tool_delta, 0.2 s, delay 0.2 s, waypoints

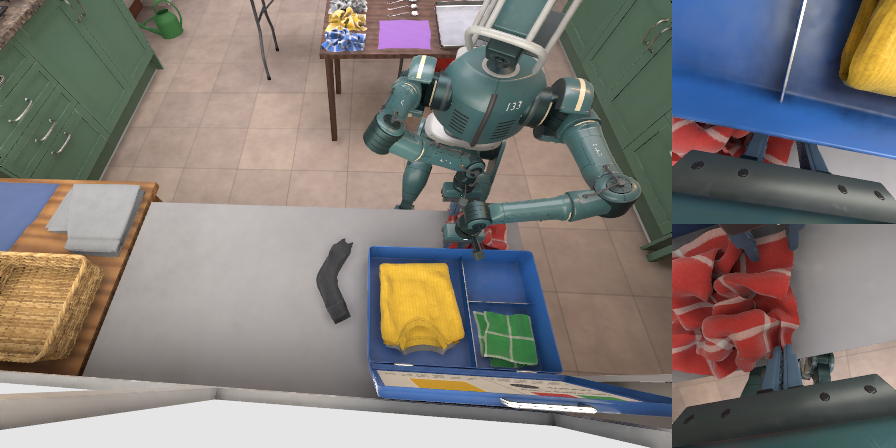R 362 930 517, 0 98 -22, -100 1 6, 2. L 339 928 390, -1 100 1, -100 -1 5, 34. Base. Camera 1725, -4 89 46, 100 5 0

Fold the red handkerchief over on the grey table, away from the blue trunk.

R499501503500499501498 L500500508500500500497 B500500500
